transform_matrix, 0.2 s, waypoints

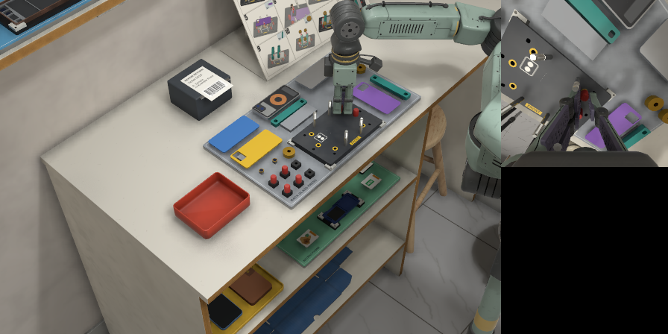R 653 -64 899, 0 0 -100, 63 -77 0, 13. Base. Camera -127 984 2080, 50 -46 -73, -72 -69 -5
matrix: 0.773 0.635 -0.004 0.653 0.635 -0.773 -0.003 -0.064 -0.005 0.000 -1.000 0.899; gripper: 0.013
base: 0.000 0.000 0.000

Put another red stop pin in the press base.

matrix: 0.773 0.635 -0.004 0.653 0.635 -0.773 -0.003 -0.064 -0.005 -0.001 -1.000 0.894; gripper: 0.010
